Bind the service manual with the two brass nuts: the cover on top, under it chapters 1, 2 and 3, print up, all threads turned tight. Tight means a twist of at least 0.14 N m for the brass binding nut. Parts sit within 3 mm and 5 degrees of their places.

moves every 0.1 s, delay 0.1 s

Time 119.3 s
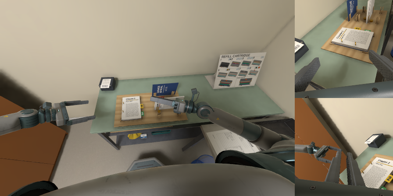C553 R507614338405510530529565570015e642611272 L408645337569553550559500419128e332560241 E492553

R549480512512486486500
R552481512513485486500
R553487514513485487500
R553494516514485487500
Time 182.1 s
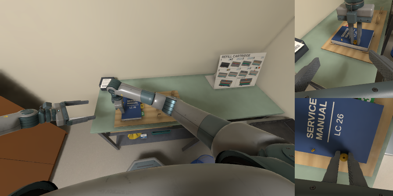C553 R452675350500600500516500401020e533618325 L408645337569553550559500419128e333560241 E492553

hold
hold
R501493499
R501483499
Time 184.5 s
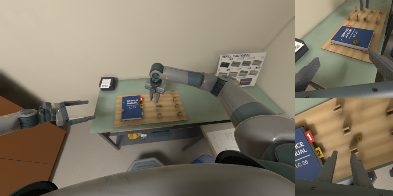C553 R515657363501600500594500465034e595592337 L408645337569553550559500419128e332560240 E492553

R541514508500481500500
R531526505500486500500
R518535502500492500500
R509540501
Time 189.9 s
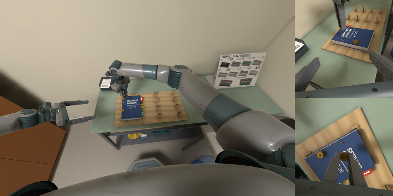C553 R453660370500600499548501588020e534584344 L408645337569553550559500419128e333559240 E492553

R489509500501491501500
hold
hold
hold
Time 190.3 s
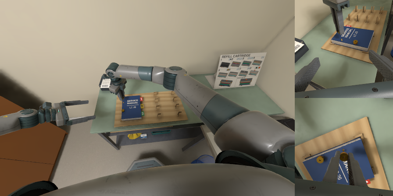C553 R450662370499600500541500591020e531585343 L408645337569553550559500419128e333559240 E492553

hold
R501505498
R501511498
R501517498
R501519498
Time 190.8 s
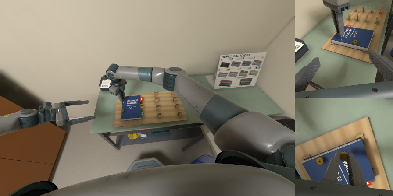C553 R450665370499600500541500591020e531586343 L408645337569553550559500419128e333559240 E492553

R501517498
R501513498
hold
hold
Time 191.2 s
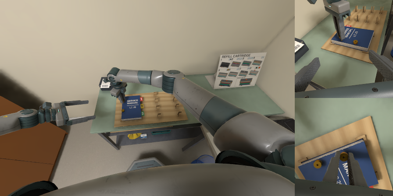C553 R450671370499600500541500591020e530589341 L408645337569553550559500419128e333559240 E492553

hold
R501499499
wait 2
R501499499
R501500499
R501501499
R501502499
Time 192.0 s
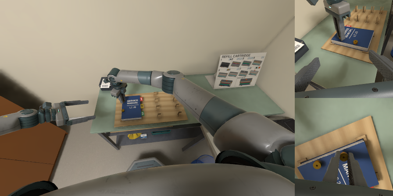C553 R450671370499600500541500591020e530589341 L408645337569553550559500419128e333559240 E492553

R501503499
R501504499
R501505499
R501505499
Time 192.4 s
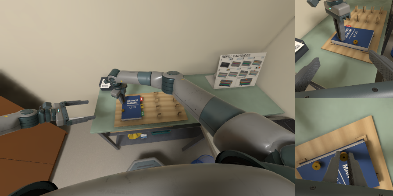C553 R450673370499600500541500591020e529590341 L408645337569553550559500419128e333559240 E492553

R501504499
R501502500
R501501499
R501499499
hold
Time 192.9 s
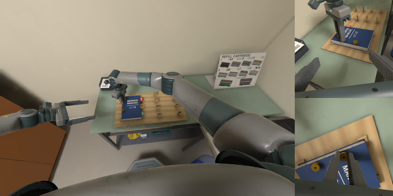C553 R450674370499600500541500591020e529591341 L408645337569553550559500419128e333559241 E492553

hold
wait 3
R501499499500523500500
R501499499500546500500
R501499499500564500500
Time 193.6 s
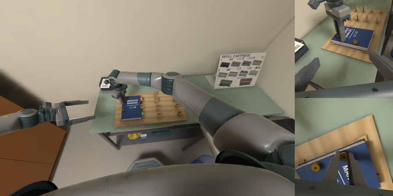C553 R450674370499600500552500586020e529592340 L408645337569553550559500419128e333559240 E492553

R501499499499570500500
R501499499499572500500
R501499499499573500500
R501499499500573500500
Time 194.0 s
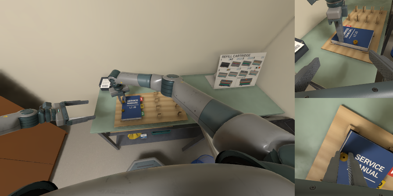C553 R450674370500600500597500523020e529595339 L408645337569553550559500419128e333559240 E492553

R501499499500573500500
R502499499500573500500
R502499499499573500500
R502499499499573500500e494515490
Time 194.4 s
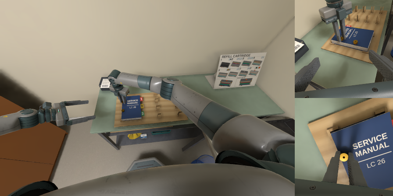C553 R450674370500600500588500453020e529598337 L408645337569553550559500419128e333559240 E492553

R502499499499571500500
R502499499500564500500
R502499499500553500500
R502499499500535500500
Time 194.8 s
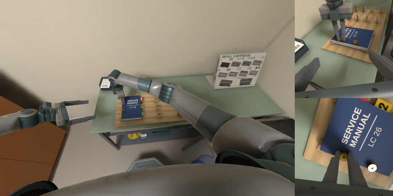C553 R450674370500600500519500402020e528603334 L408645337569553550559500419128e333559240 E492553

hold
hold
hold
hold
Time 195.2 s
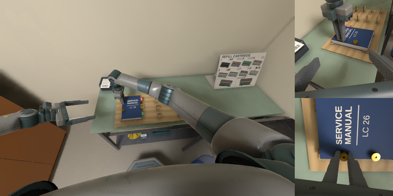C553 R450674370500600500496500400020e528604333 L408645337569553550559500419128e333559240 E492553

R502499499500500500511
hold
hold
hold
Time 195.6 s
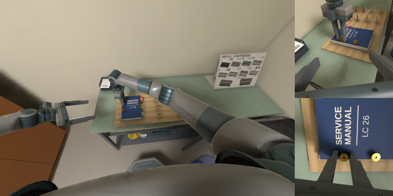C553 R450674370500600500495500400031e528604333 L408645337569553550559500419128e333559241 E492553

R500498499500496500500
R500498499500477500500
R501499499500455500500
R502499499500437500500
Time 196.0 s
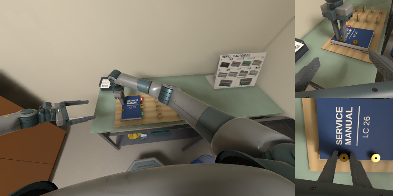C553 R450674370500600500508500400031e528603334 L408645337569553550559500419128e333559240 E492553

R502499499500430500500
R501499499500428501500
R501498499500427501500
R501499499500427500500
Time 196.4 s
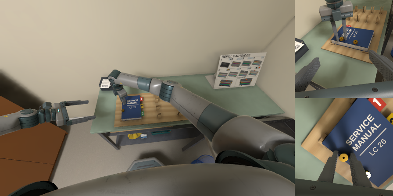C553 R450674370500600500576500435031e529598337 L408645337569553550559500419128e333559240 E492553

R501498499500427500500
R501499499500428500500
R501498499500428501500
R502499499500427501500
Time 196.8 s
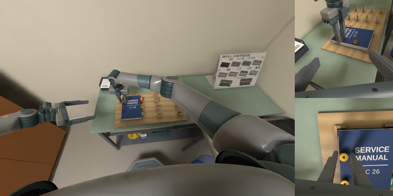C553 R450674370500600500599500513031e529594339 L408645337569553550559500419128e333559240 E492553

R502499499500427501500
R501499499500427500500
R501499499500427500500
R500498499501427500500
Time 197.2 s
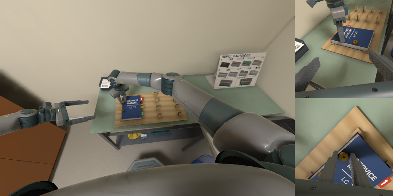C553 R450674370500600500565500576031e529591340 L408645337569553550559500419128e333559240 E492553

R501498499500427501500
R501498499500428501500
R502499500500428500500
R501499499500427500500e495495500
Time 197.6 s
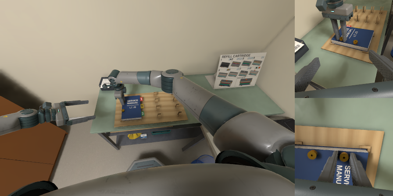C553 R450674370500600500477500597031e529587342 L408645337569553550559500419128e333559240 E492553

R501499499500427500500
R501498499500427500500
R501499499500427500500
R501499499500427500500
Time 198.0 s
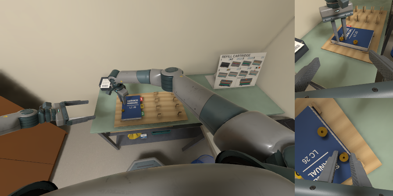C553 R450674370500600500418500557031e528585342 L408645337569553550559500419128e333559240 E492553

R501499499500427501500
R501499499500428501500
R502498499500429500500
R502498499501433500500
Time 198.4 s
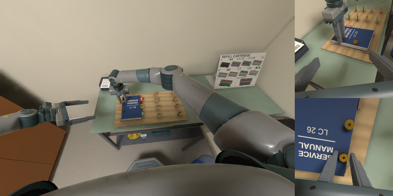C553 R450674370499600499403499478031e528583343 L408645337569553550559500419128e333559240 E492553

R501499499501441500500
R501499499500460500500
R501499499500479500500
hold
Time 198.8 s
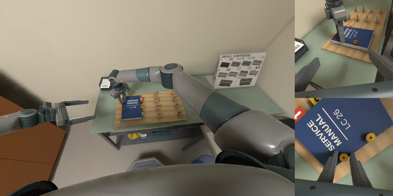C553 R450674370500600500441500419031e527581344 L408645337569553550559500419128e333559240 E492553

hold
hold
hold
R502499499500500500483
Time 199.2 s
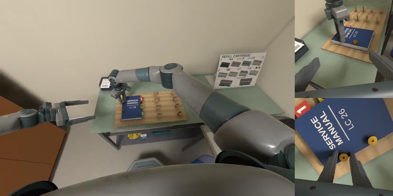C553 R450674370500600500444500417031e527581344 L408645337569553550559500419128e333559240 E492553

hold
hold
hold
R501499499500513500493
R501499499500535500504
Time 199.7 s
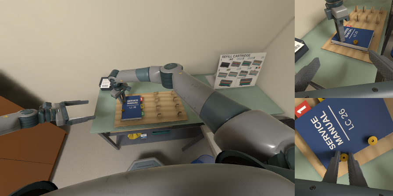C553 R450674370500600500444500417020e528581344 L408645337569553550559500419128e333559240 E492553

R501499499500555500500
R501499499500567500500
R502499499500571500500
R502499499500572500500e500511496
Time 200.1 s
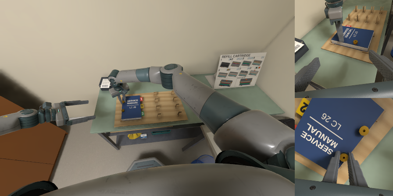C553 R450674370500600500411500454020e528582343 L408645337569553550559500419128e333559240 E492553

R502499499500573500500
R502499499500573500500
R502499499499573500500
R502499499499573500500
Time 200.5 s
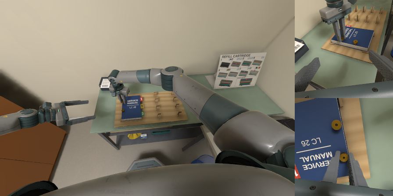C553 R450674370500600500410500544020e529586342 L408645337569553550559500419128e333559240 E492553

R502499499499573500500
R502499499500573500500
R502499499500573500500
R502499499500573500500
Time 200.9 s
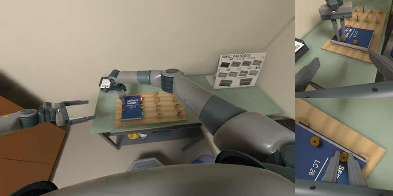C553 R450674370500600500473500596020e529588342 L408645337569553550559500419128e333559240 E492553

R502499499500573500500
R502499499499573500500
R502499499499573500500
R502499499499573500500
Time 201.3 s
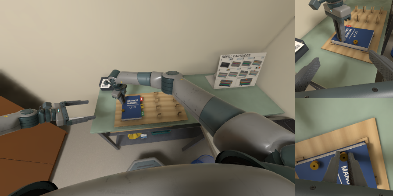C553 R450674370500600500553500585020e529591341 L408645337569553550559500419128e333559240 E492553

R502499499500572500500
R502499499500572500500
R502499499500573500500e496515492
R502499499499573500500
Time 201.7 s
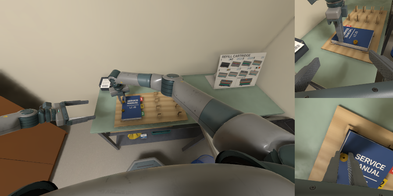C553 R450674370500600500596500528020e529593340 L408645337569553550559500419128e333559240 E492553

R501499499499573500500
R501499499500573500500
R501499499500573500500
R501499499500573500500
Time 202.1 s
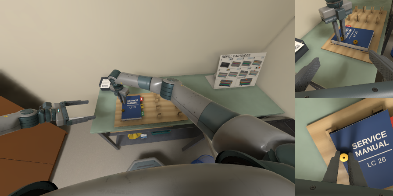C553 R450674370499600500585500448020e529598337 L408645337569553550559500419128e333559240 E492553

R502499499500569500500
R502499499499562500500
R502499499499547500500
R502499499500528500500
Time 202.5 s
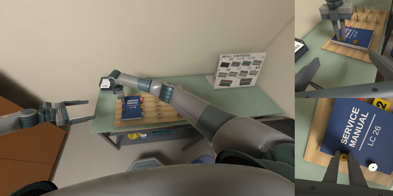C553 R450674370500600500515500401020e528603334 L408645337569553550559500419128e333559240 E492553

hold
hold
hold
hold
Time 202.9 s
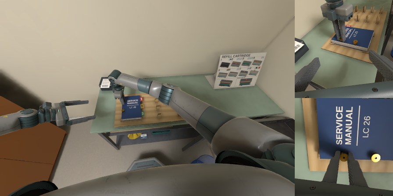C553 R450674370500600500498500400020e528604334 L408645337569553550559500419128e333559240 E492553

R501499499500499500511
hold
hold
hold
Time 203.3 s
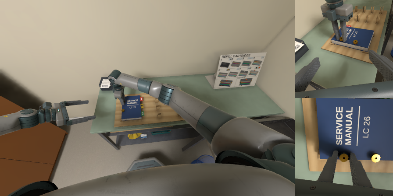C553 R450674370500600500498500400031e528604334 L408645337569553550559500419128e333559240 E492553

R501499499500496500500
R501499499500477500500
R501499499500455500500
R501498499500437500500
R501498499500430500500
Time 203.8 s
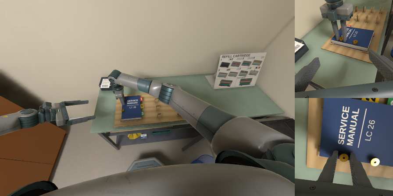C553 R450674370500600500528500404031e528601335 L408645337569553550559500419128e333559240 E492553

R501498499500428500500
R501499499500428501500
R502499499500428501500
R502499499500427501500
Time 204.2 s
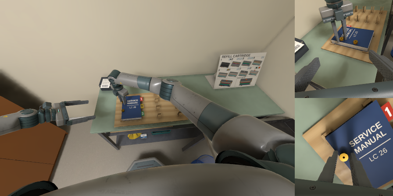C553 R450674370500600500589500455031e529597338 L408645337569553550559500419128e333559240 E492553

R502499499500427500500
R501498499500427500500
R500498499500427500500
R500498499500427501500
